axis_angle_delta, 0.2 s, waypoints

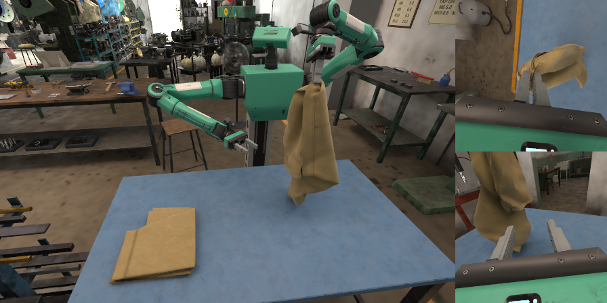R 518 -201 1032, 81 59 -7, 59 -81 0, 53. L 648 -23 1362, 47 -17 -87, -87 5 -48, 6. Base. Camera 1361 -388 1564, -84 8 -54, 11 99 -1

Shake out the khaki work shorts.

right position: 0.9 1.1 -0.2; rotation: 0.24 -0.34 -0.91 1.7
left position: 0.7 -0.8 -0.1; rotation: -0.57 0.18 0.80 7.5; gripper: 0.6
base: 0.0 0.0 0.0
